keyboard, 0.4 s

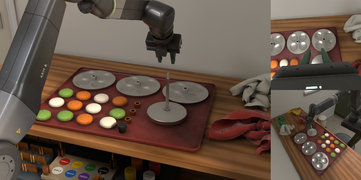R 105 516 1198, 16 85 51, 95 0 -30, 36. Base. Camera 702, 0 47 88, 100 1 0

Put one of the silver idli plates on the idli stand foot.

> a50 f51 w65 i2 l1
